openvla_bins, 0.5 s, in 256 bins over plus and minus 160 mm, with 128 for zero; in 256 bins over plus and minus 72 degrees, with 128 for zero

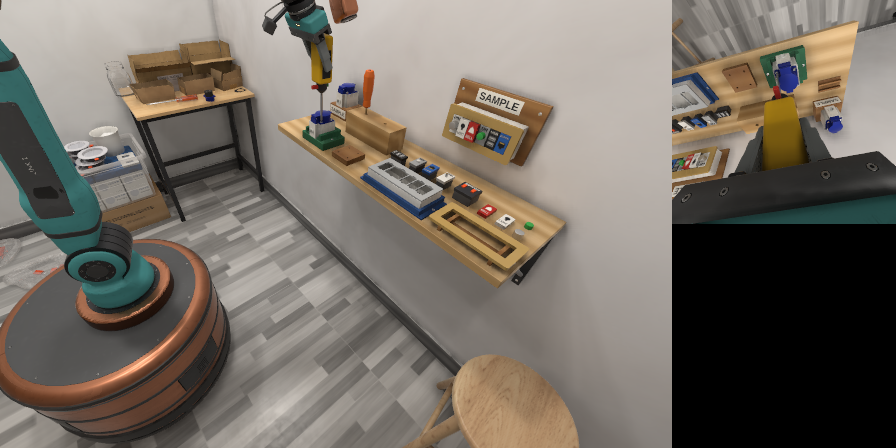R -37 -412 771, 30 52 80, -61 -55 58, 42. Base. Camera 1290, 4 -74 -67

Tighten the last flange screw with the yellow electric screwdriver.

127 125 125 128 127 127 74 128 128 128
